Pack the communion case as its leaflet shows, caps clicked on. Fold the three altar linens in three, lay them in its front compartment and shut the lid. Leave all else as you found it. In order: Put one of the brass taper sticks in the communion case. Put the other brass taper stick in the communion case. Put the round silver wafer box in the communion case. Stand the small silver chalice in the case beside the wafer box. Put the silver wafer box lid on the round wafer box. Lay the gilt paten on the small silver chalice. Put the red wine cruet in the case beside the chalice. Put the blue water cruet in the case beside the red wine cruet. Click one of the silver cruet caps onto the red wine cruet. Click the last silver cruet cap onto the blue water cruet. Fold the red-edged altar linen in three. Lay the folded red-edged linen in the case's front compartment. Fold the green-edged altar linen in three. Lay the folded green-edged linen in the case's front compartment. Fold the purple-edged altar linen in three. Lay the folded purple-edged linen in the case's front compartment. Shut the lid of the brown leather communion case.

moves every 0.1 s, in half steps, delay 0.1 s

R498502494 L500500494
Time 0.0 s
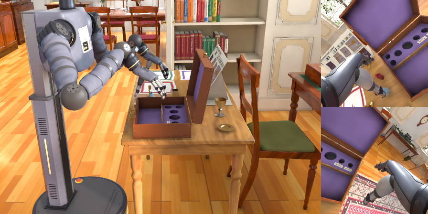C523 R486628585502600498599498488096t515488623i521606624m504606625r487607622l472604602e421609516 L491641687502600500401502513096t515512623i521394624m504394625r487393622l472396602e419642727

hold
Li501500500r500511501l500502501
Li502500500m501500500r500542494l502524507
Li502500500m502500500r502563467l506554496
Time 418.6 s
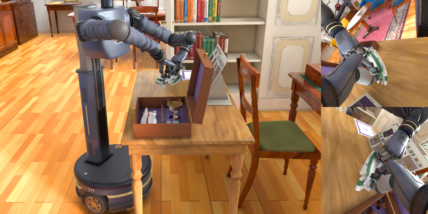C523 R504648697500600501573499569000t515535624i524550625m506550626r490543556l478542551e448566619 L520648719500600499572501569000t514465625i524452625m507449626r490457556l478458551e525618808

L500500502 B500500464
B500500472
B500500480
R500500502 B500500489
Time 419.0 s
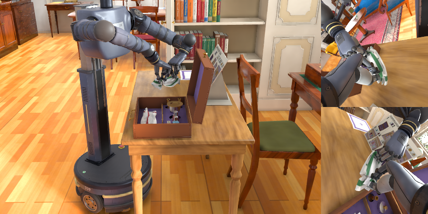C523 R499648689500600501578499562000t515535624i524550625m506550626r490543556l478542551e436566616 L518648709500600499578501562000t514465625i524452625m507449626r490457556l478458551e530618798

L502500504
R502500502
L500500502
hold
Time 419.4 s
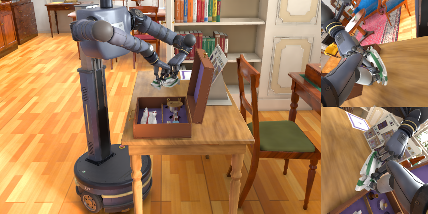C523 R499648689500600501579499561000t515535624i524550625m506550626r490543556l478542551e436566616 L518648709500600499579501562000t514465625i524452625m507449626r490457556l478458551e530618798

hold
R498500496500498500500 L498500496500498500500
R498500492500496500500 L496500494500496500500
R496500484500492500500 L490498490500492500500
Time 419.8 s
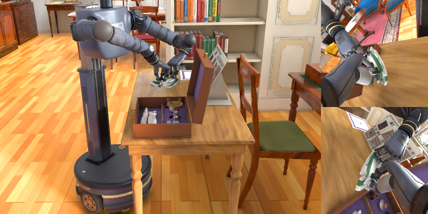C523 R499648688500600501578499563000t515535624i524550625m506550626r490543556l478542551e436565616 L517648709500600499578501563000t514465625i524452625m507449626r490457556l478458551e530618797

R492498476500488500500 L486498484500488500500
R490498464500484500500e476490490 L480498476500484500500
R489498458500482500500e466510482 L476498468500482500500
R489498452500478500500e460522479 L472498464500478500500
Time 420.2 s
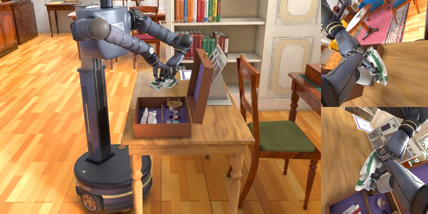C523 R497648681500600501571499571000t515535624i524550625m506550626r490543556l478542551e430564614 L513648704500600499570501571000t514465625i524452625m507449626r490457556l478458551e530619795

R487498448500476500500e454528477 L470496462500476500500
R487498448500474500500e458532481 L468496462500476500500
R487500450500474500500 L467496460500476500500
R487498450500474500500 L467496460500476500500
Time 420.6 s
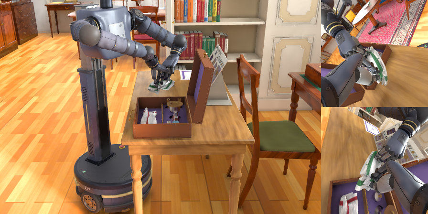C523 R495647670500600501556499583000t515535624i524550625m506550626r490543556l478542551e421571609 L506647695499600500556501583000t514465625i524452625m507449626r490457556l478458551e529622789

R487498450498474500500 L467498458498474500500
R489498450498476500500 L467498458498474500500
R491500448500476500500 L469498456500476500500
R491500444500474500500 L469500450500476500500
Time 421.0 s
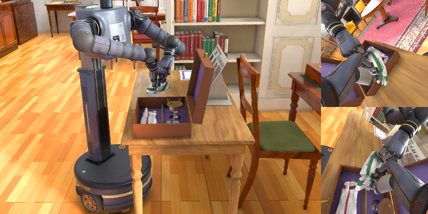C523 R492647659500600501540499592000t515535624i524550625m506550626r490543556l478542551e416576608 L499646685499600499539501592000t514465625i524452625m507449626r490457556l478458551e527625780

R491500440500476500500e492508496 L471500446500476498500
R493502436500476500500e500504500 L471500440500476498500
R495502432500476500500e502504500 L473500436500476500500
R495504432498476500500 L473502434500476500500
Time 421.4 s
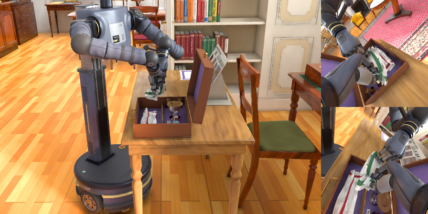C523 R490647645501600502522498598000t515535624i524550625m506550626r490543556l478542551e414578607 L493647672500600499521501598000t514465625i524452625m507449626r490457556l478458551e524628766

R495504432498476500500 L473502432500476500500
R495504436500478502500 L475502434500478500500
R495502442500480502500 L477502440500480500500
R497502452498484500500 L481502452500484498500
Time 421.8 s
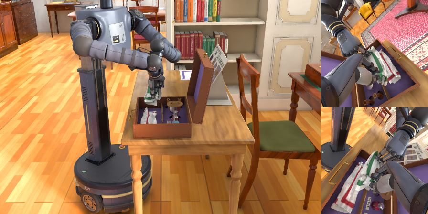C523 R489648631500600502505498600000t515535624i524550625m506550626r490543556l478542551e417580608 L487647658499600500504500600000t514465625i524452625m507449626r490457556l478458551e518629751

R500502464498488500500 L486500464500488498500
R500500476498490500500 L492500476500492500500
R500500486 L496500486500494500500
L498500494
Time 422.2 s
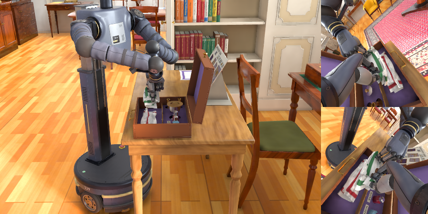C523 R489648625500600501498499600000t515535624i524550625m506550626r490543556l478542551e419581608 L485647652500600500497500600000t514465625i524452625m507449626r490457556l478458551e514629745

hold
R498500500
hold
hold
